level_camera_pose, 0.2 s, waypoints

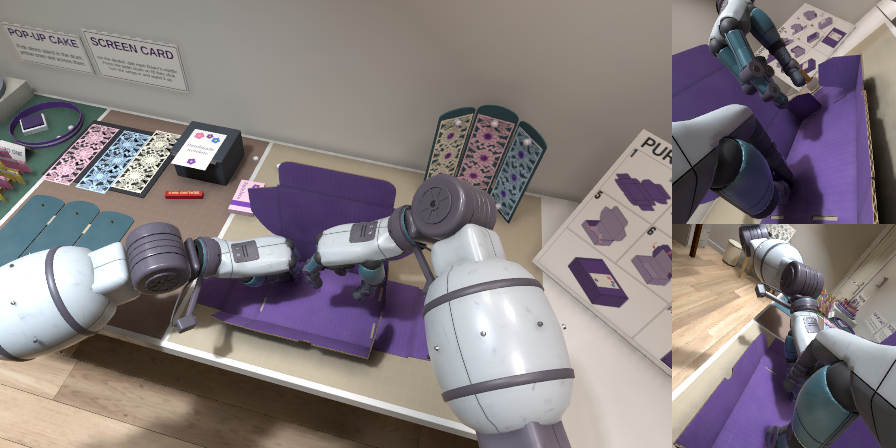R 24 647 400, -10 99 4, -97 -10 23, 31, tips 22 24 153, 22 95 155, 8 54 92. L -65 723 468, 32 89 31, -89 40 -22, 0, tips 16 -51 151, 26 -68 156, 9 -56 78. Base. Camera 745, 2 77 63, 100 -3 0
R506662350490599504403490523031t500500500i500500500m500500500 L484681367532589531411540478000t500500500i500500500m500500500 B500500500

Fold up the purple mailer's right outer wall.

R517659349477597507405476522035t500496500i500501500m500500501 L484684367532590530411539478000t508489497i502518493
